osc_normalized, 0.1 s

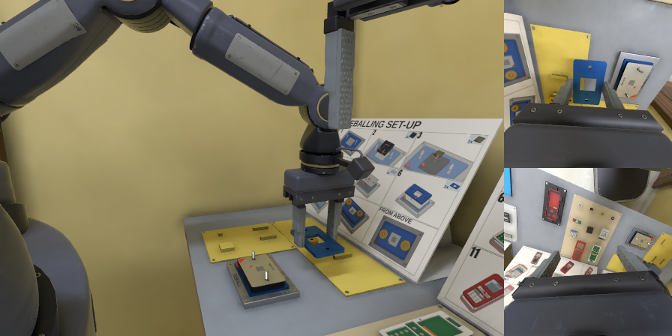R 335 -335 1078, 0 0 -100, 0 100 0, 110. L 518 -124 869, 4 7 -100, -93 37 -1, 55. Base. Camera 125 -402 1078, 65 74 -18, 75 -67 -2

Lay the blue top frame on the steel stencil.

[-0.002, 0.000, 0.001, 0.000, 0.000, 0.000, -1.00, -0.128, 0.065, 0.001, -0.024, 0.015, -0.015, 0.10, 0.000, 0.000, 0.000]
